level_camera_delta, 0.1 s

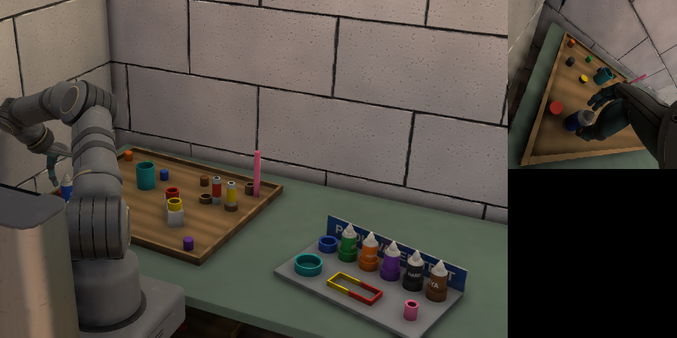R -432 756 1487, 0 100 0, 86 0 51, 41, tips 12 13 105, 20 66 105, 5 66 105. Base. Camera 1692, 1 44 90, 100 -2 0

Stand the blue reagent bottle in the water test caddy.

R500514500500500500496t500501500i501500500m500498500 B500500500
